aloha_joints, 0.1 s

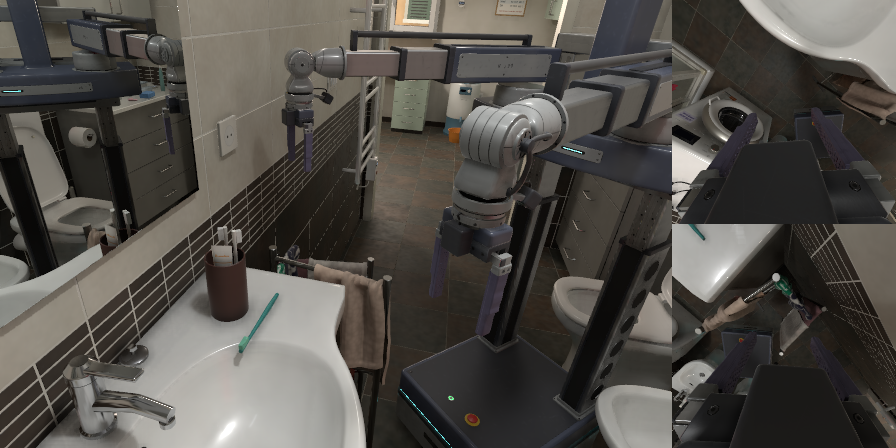R joints 14 103 117 0 -90 -15, 651 -325 225, 0 0 -100, 0 -100 0, 80. L joints 12 125 154 0 -90 -12, 715 307 225, 0 0 -100, 0 -100 0, 80. Torso joints 844. Camera 1114 624 592, -46 -76 -46, -86 51 4
[0.203, 0.125, 0.154, 0.000, -1.571, -0.203, 1.00, 0.253, 0.103, 0.117, 0.000, -1.571, -0.253, 1.00, 0.844]

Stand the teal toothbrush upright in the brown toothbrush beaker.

[0.203, 0.125, 0.154, 0.000, -1.571, -0.203, 0.50, 0.253, 0.103, 0.117, 0.000, -1.571, -0.253, 1.00, 0.844]
